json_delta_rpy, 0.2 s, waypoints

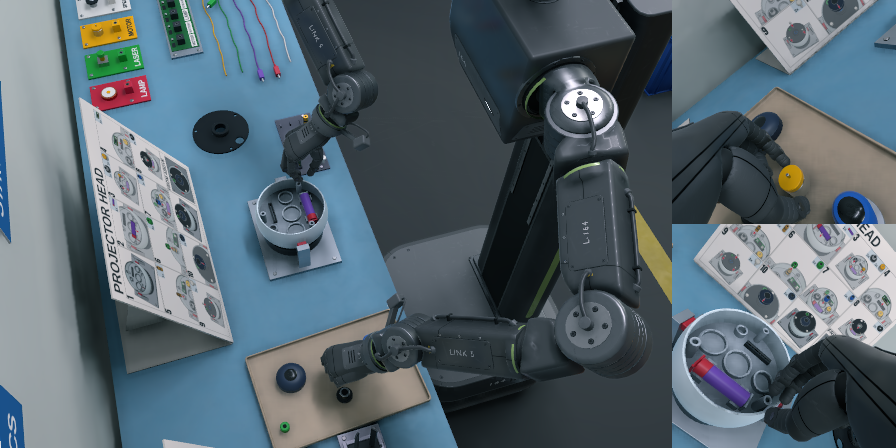R 423 -39 118, -1 0 -100, 100 0 -1, 10, tips 12 28 104, 20 50 105, 6 51 105, -9 34 53, -19 34 47. L 451 308 23, -3 -18 -98, -99 17 0, 19, tips 12 -17 104, 13 -61 106, 5 -36 63, -8 -34 56, -18 -33 50. Base. Camera 598 774 1202, -15 -53 -83, -96 28 0

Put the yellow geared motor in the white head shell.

{"right": {"position": {"x": -10.5, "y": -76.3, "z": -8.5}, "rotation": {"roll": -0.3, "pitch": -2.5, "yaw": 0.0}, "grip": 0.15, "thumb": {"thumb_x": 0.0, "thumb_y": -2.0, "thumb_z": 0.0}, "index": {"index_x": 0.0, "index_y": 0.9, "index_z": 0.9}, "middle": {"middle_x": 0.0, "middle_y": 0.9, "middle_z": 0.8}, "ring": {"ring_x": 0.0, "ring_y": 0.0, "ring_z": 2.0}, "little": {"little_x": 0.2, "little_y": 0.0, "little_z": 0.3}}, "left": {"position": {"x": 0.7, "y": -0.6, "z": -0.5}, "rotation": {"roll": 0.1, "pitch": 0.0, "yaw": 0.0}, "thumb": {"thumb_x": 0.9, "thumb_y": 0.5, "thumb_z": 0.0}, "index": {"index_x": -0.4, "index_y": 0.7, "index_z": -0.6}, "middle": {"middle_x": 0.6, "middle_y": -0.4, "middle_z": -0.4}, "ring": {"ring_x": -0.1, "ring_y": -0.3, "ring_z": -0.3}, "little": {"little_x": -0.2, "little_y": -0.2, "little_z": 0.1}}, "base": {"forward": 0.0, "left": -0.1, "turn_left": 0.0}}
